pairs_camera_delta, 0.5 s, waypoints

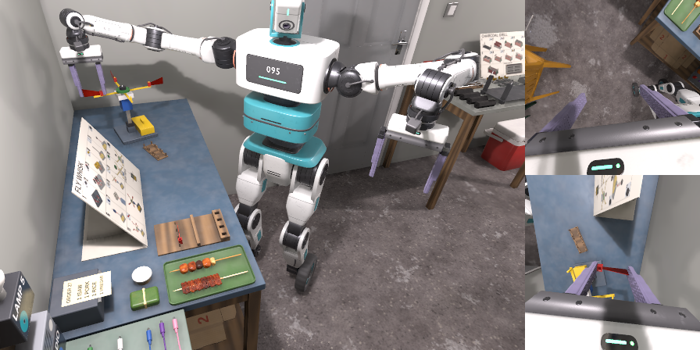R -644 -315 1327, -2 79 61, -96 16 -24, 70. L 359 10 917, -5 80 60, -89 -31 33, 128. Base. Camera 871, 5 -79 -60

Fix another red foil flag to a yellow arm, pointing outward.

R: position x=-67 y=-50 z=+71 rotation rx=+0.7 ry=-13.1 rz=-9.2 grip=-2 | L: position x=+0 y=+0 z=+0
